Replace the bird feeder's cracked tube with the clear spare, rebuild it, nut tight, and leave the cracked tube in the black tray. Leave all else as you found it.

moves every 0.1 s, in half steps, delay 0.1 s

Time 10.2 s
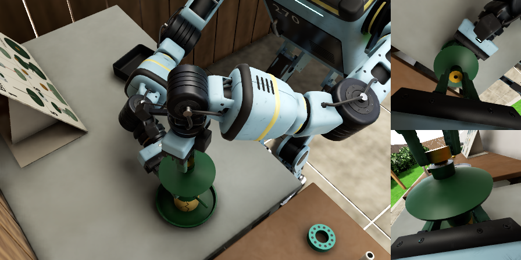C553 R502700358560532427423500436059e493687473 L499678362500600499544500590028e574643370

L502500499500466500500
L502500499500468500500
L500500500500468500500
L502502499499472498510e490530510
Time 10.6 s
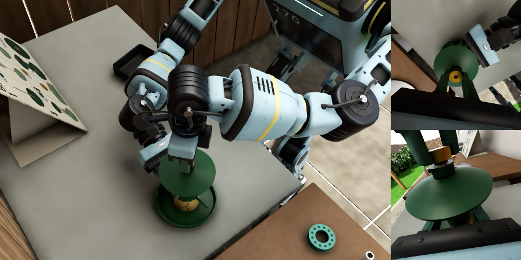C553 R502700358560532427423500436059e493687473 L499678362500600499520501598028e574644370

L502502499500484500500
L502502499500494500500e493518505
hold
hold
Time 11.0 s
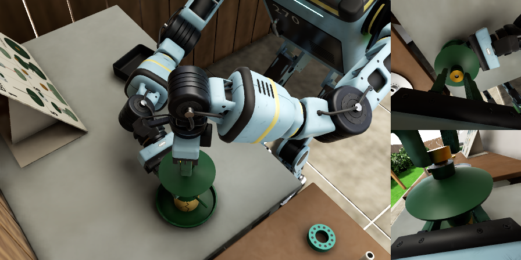C553 R502700358560532427423500436059e493688473 L499678362500600499509501600038e572648371

hold
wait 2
L498500501500542500500
L498500501500586500500
L500498500500602500500e509478492
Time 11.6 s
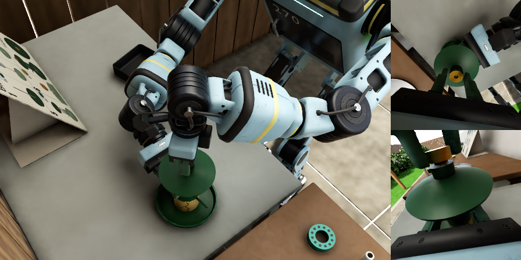C553 R502700358560532427423500436059e493688473 L499679362500600499530501595038e572648371

L500498500500602500500e514464488
L500498500502602499500
L500500500502602499500
L500502500500602500500e505492497
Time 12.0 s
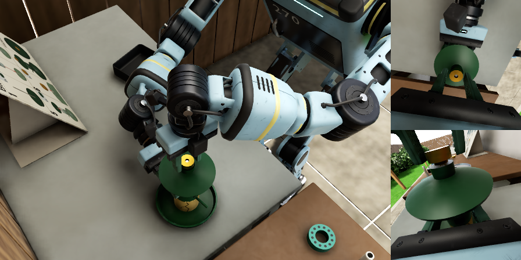C553 R502700358560532427423500436059e493688473 L499678362500600499588500548038e574643370

L500502500500602500500
L500498500500600500500
L500500500502602499500
L500500500502602499500
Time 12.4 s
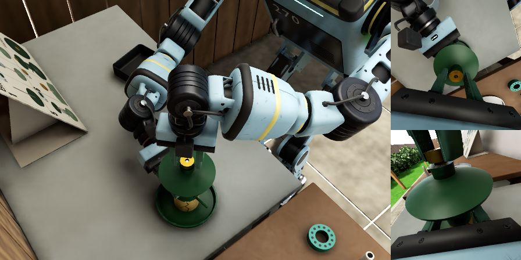C553 R502700358560532427423500436059e493687473 L499678362500600499597500474038e574642370

L498500501500602500500
L500498500500602500500e506492498
L500500500500600500500
L500500500500602500500
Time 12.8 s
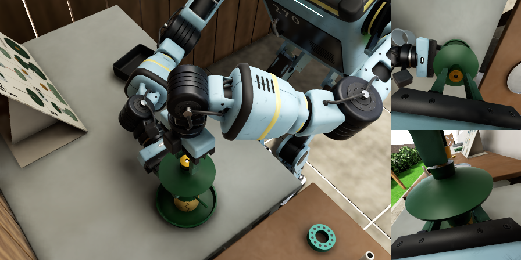C553 R502700358560532427423500436059e493688473 L499678362500600499552499415038e574641370

L500502500500602500500
L500500500500600500500
L500500500500602500500e502492499
L500500500500602500500
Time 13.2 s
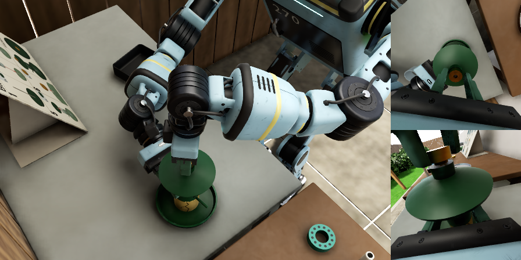C553 R502700358560532427423500436059e493688473 L499679362500600499479499402038e575641369

L500498500500602500500
L500500500500602500500
L500500500500594500500
L500500500499558498500
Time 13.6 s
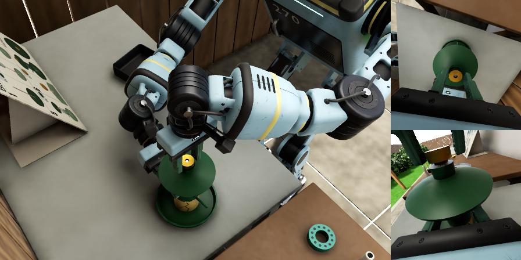C553 R502700358560532427423500436059e493687473 L499678362500600500417500444038e575640369

hold
L500500500500504500500
L500500500500500500462
hold
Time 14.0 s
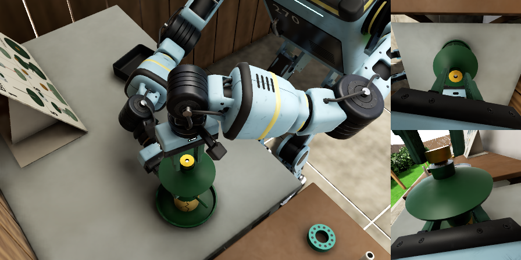C553 R502700358560532427423500436059e493687473 L499678362500600499409500460038e574640369

hold
hold
L500500500500492500500e502494499
L500500500500454500500e502494499
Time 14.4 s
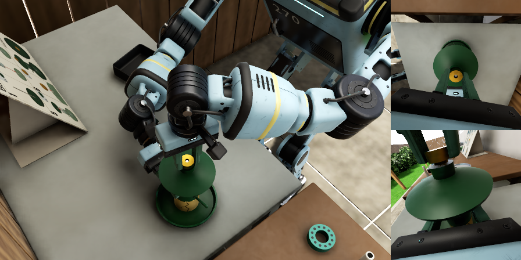C553 R502700358560532427423500436059e493687473 L499678362501600499409500459029e574640370

L500500500500414500500
L500500500500396500500
L500500500498392501500
L500500500498392501500e502502499
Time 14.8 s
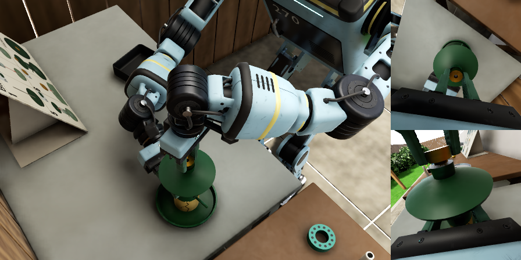C553 R502700358560532427423500436059e493688473 L499678362501600499450500413029e574640369

L500500500500392500500
L500500500500392500500
L500500500500390500500e500502500
L500500500500390500500
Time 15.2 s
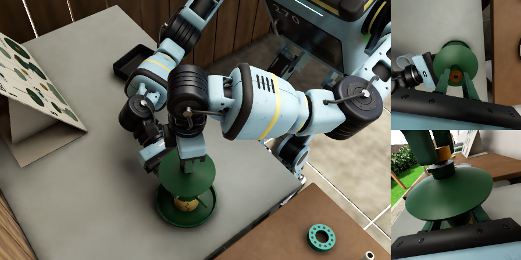C553 R502700358560532427423500436059e493687473 L499678362500600499529499404028e574641370

L500500500498392501500
L500500500498392501500
L500500500500392500500e500500500
L500500500500392500500
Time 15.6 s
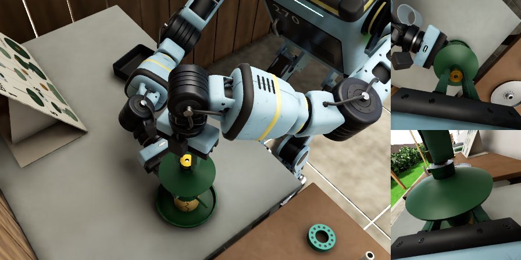C553 R502700358560532427423500436059e493688473 L499678362500600499589499455028e574642369

L500500500500390500500
L500500500500390500500
L500500500500390500500
L500500500500392500500e500498500
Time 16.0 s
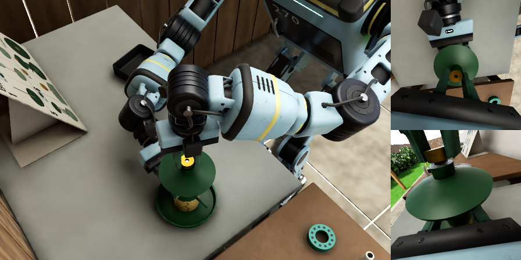C553 R502700358560532427423500436059e493688473 L499678362500600499594500535028e574643370

L500500500500392500500
L500502500500392500500
L500502500500398500510
L500500500500436500500
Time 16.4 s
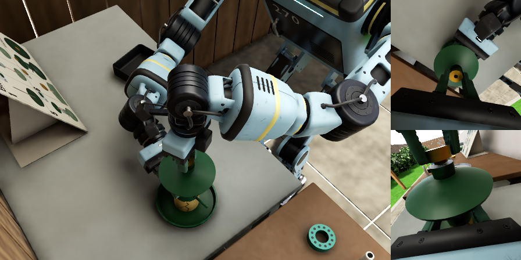C553 R502700358560532427423500436059e493688473 L499678362500600499540500592029e573644370

L500500500500476500500
hold
hold
L499500498498546501500
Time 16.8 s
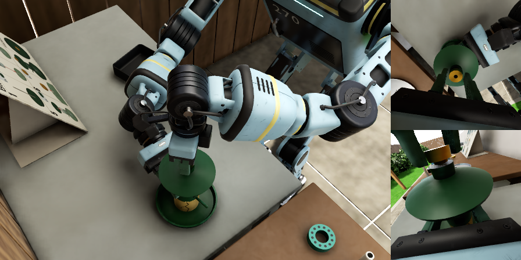C553 R502700358560532427423500436059e493688473 L499678362500600500521500598038e573644370

L499500498500592500500
L500500500500610500500e501488497
L500500500500610500500
L502498499500608500500
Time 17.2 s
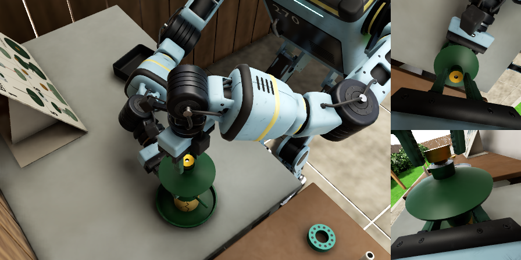C553 R502700358560532427423500436059e493688473 L499678362500600499576501566038e573643370

L500500500500608500500
L500500500500610500500
L500500500502612499500e500490500
L498500501502610499500
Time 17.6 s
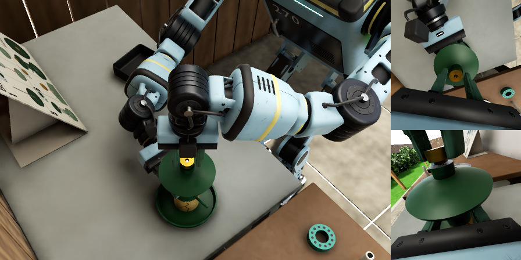C553 R502700358560532427423500436059e493688473 L499678362500600499599500490038e574643370

L500500500500610500500
L501500502500610500500
L500500500500610500500e502492499
L500500500500610500500
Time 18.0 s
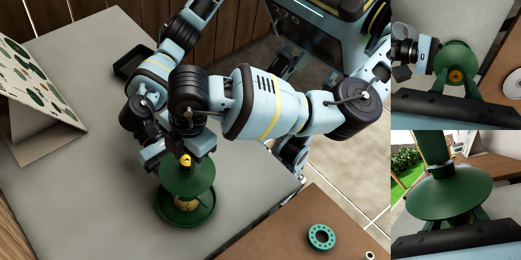C553 R502700358560532427423500436059e493688473 L499678362500600499560499420038e574642369

L500500500500610500500
L500500500500610500500
L500500500500610500500
L500500500500610500500e502492499
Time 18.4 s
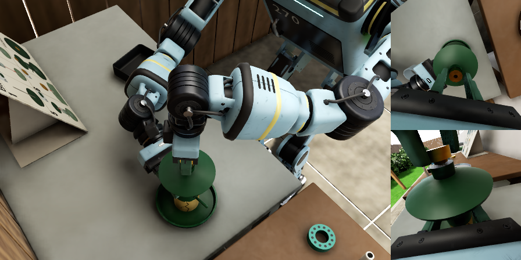C553 R502700358560532427423500436059e493688473 L499678362500600499482499402038e574641369

L500500500500610500500
L500498500500610500500
L500500500500610500500
L500500500500610500500e500494500
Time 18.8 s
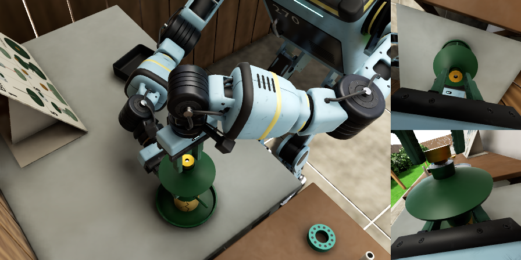C553 R502700358560532427423500436059e493688473 L499678362500600500416500446038e575640369

L500500500500610500500
L500498500500610500500
L500502500500610500500
L500500500500610500500e502492499
